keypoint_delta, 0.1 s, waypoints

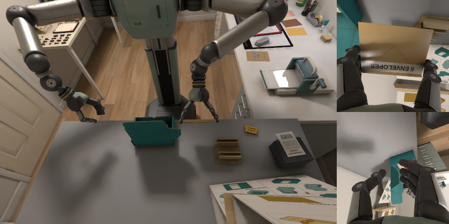R -421 652 449, 47 86 -19, 36 1 93, 30, tips 0 -25 145, 23 23 146, 0 23 146, -23 23 146. L 66 674 408, -5 67 -74, 100 2 -5, 126, tips 0 81 142, 23 -77 145, 0 -79 144, -23 -80 143. Base. Camera 1666, -9 82 56, 99 11 0

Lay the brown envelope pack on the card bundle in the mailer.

R501500501496500495500500503t500500500i500500500m500500500r500500500 L458490508505528535505531528t500487505i500506502m500506502r500508504 B500500500
